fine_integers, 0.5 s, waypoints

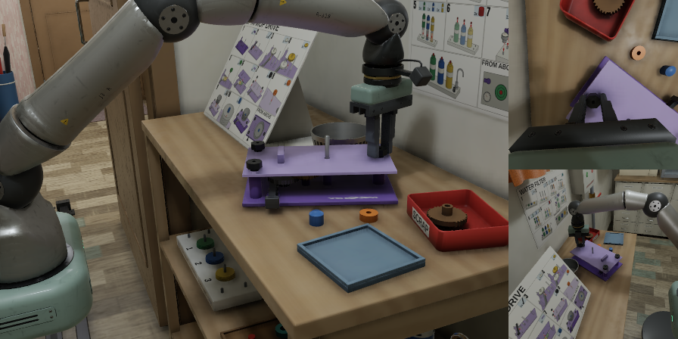R 669 -116 879, -1 0 -100, -96 -27 1, 25. Base. Camera 128 -935 1214, 32 88 -35, 93 -36 -5
66931,-11563,87908,25042,-18917,-79,2514,0,0,0

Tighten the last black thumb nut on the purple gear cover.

66926,-11559,87908,22607,-21777,15,0,1,20,0
